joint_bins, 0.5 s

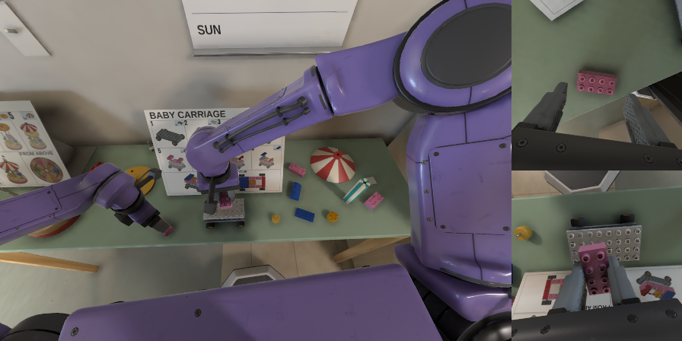R joints 136 -1 56 108 -28 -63 93, 362 51 135, 0 -1 -100, -4 100 -1, 31. L joints 138 77 30 139 61 89 -12, 341 270 76, 1 0 -100, -69 -73 -1, 76. Torso joints 695. Base. Camera 120 -8 618, 55 -7 -83, -12 -99 0

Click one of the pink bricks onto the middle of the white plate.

118 108 118 117 124 145 136 52 128 128 128 128 128 128 128 206 128 128 128 128
